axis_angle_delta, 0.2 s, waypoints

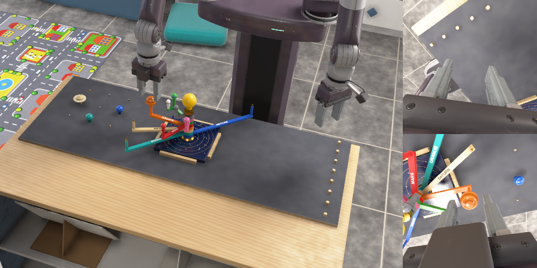R 441 -254 158, 0 0 -100, -10 -100 0, 43. L 381 289 179, 0 0 -100, 76 -66 0, 54. Base. Camera 1635 268 1156, -72 -21 -67, -32 95 5

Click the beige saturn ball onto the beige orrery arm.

right position: -0.1 -2.2 1.7; rotation: 0.64 0.77 -0.06 0.5; gripper: 4.7
left position: 0.0 0.0 0.0
base: 0.0 0.0 0.0
